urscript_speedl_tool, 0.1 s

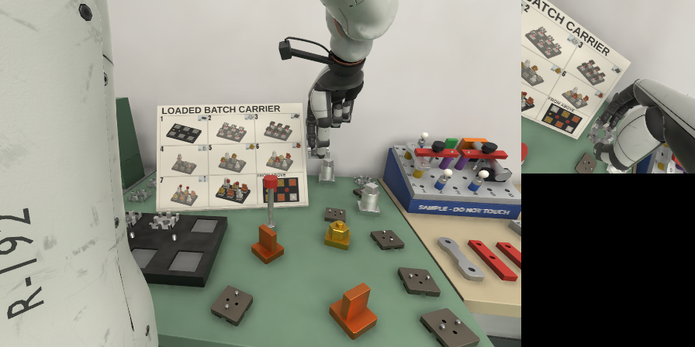R 139 173 574, 0 100 1, 6 -1 100, 42, tips 21 32 176, 33 95 178, 9 95 177, -14 60 80, -31 59 73. Base. Camera 1180, 0 40 92, 100 1 0

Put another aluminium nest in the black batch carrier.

speedl(in_tool([0.117, -0.117, -0.022, 0.02, 0.02, 0.88]), a=5)
rq_move(204)
set_thumb([0.000, 0.000, 0.000])
set_index([0.000, 0.000, 0.000])
set_middle([0.000, 0.000, 0.000])
set_ring([0.000, 0.000, 0.000])
set_little([0.000, 0.000, 0.000])
set_base([0.000, 0.000, 0.00])
